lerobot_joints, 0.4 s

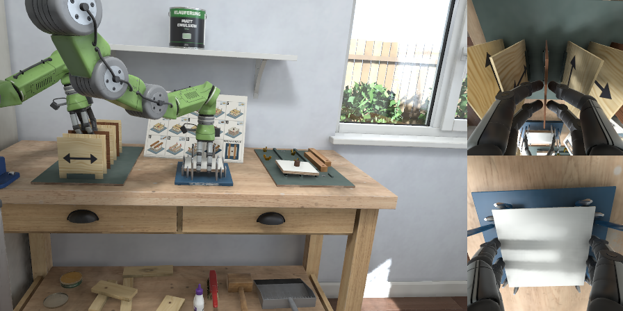R joints 13 30 25 42 41 -119 6, 616 -315 926, -1 2 -100, 92 38 0, 126, tips 18 -76 145, 18 76 145, -18 76 145, -18 -76 145. L joints -11 -27 78 63 62 -133 -93, 471 70 1015, 10 -24 -97, 92 39 0, 6, tips 18 12 146, 18 -11 147, -18 -11 147, -18 11 147. Torso joints 810. Base. Camera -593 -786 1323, 92 27 -27, 30 -95 6
{"right_j1.pos": 12.7, "right_j2.pos": 29.6, "right_j3.pos": 24.7, "right_j4.pos": 42.1, "right_j5.pos": 41.4, "right_j6.pos": -119.3, "right_j7.pos": 5.5, "right_grip.pos": 100, "right_thumb_x.pos": 18.4, "right_thumb_y.pos": -75.7, "right_thumb_z.pos": 145.0, "right_index_x.pos": 18.4, "right_index_y.pos": 75.6, "right_index_z.pos": 145.5, "right_middle_x.pos": -18.4, "right_middle_y.pos": 75.8, "right_middle_z.pos": 145.4, "right_ring_x.pos": -18.4, "right_ring_y.pos": -75.8, "right_ring_z.pos": 145.3, "left_j1.pos": -10.5, "left_j2.pos": -27.4, "left_j3.pos": 78.0, "left_j4.pos": 63.3, "left_j5.pos": 61.7, "left_j6.pos": -132.9, "left_j7.pos": -93.0, "left_grip.pos": 5, "left_thumb_x.pos": 18.3, "left_thumb_y.pos": 11.7, "left_thumb_z.pos": 146.4, "left_index_x.pos": 18.4, "left_index_y.pos": -10.6, "left_index_z.pos": 146.7, "left_middle_x.pos": -18.4, "left_middle_y.pos": -10.9, "left_middle_z.pos": 146.6, "left_ring_x.pos": -18.4, "left_ring_y.pos": 10.8, "left_ring_z.pos": 146.7, "t1.pos": 810.2, "forward.pos": 0.0, "left.pos": 0.0, "turn_left.pos": 0.0}

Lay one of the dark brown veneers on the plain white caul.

{"right_j1.pos": 12.6, "right_j2.pos": 30.6, "right_j3.pos": 21.8, "right_j4.pos": 41.2, "right_j5.pos": 39.0, "right_j6.pos": -115.1, "right_j7.pos": 3.2, "right_grip.pos": 95, "right_thumb_x.pos": 18.4, "right_thumb_y.pos": -58.0, "right_thumb_z.pos": 150.0, "right_index_x.pos": 18.4, "right_index_y.pos": 50.5, "right_index_z.pos": 151.7, "right_middle_x.pos": -18.4, "right_middle_y.pos": 48.3, "right_middle_z.pos": 152.5, "right_ring_x.pos": -18.4, "right_ring_y.pos": -47.0, "right_ring_z.pos": 152.0, "left_j1.pos": -10.7, "left_j2.pos": -27.5, "left_j3.pos": 77.9, "left_j4.pos": 63.6, "left_j5.pos": 61.4, "left_j6.pos": -132.6, "left_j7.pos": -93.2, "left_grip.pos": 0, "left_thumb_x.pos": 18.3, "left_thumb_y.pos": 6.5, "left_thumb_z.pos": 146.4, "left_index_x.pos": 18.4, "left_index_y.pos": -4.3, "left_index_z.pos": 146.7, "left_middle_x.pos": -18.4, "left_middle_y.pos": -4.5, "left_middle_z.pos": 146.7, "left_ring_x.pos": -18.4, "left_ring_y.pos": 6.8, "left_ring_z.pos": 146.5, "t1.pos": 810.3, "forward.pos": 0.1, "left.pos": 0.1, "turn_left.pos": 0.0}
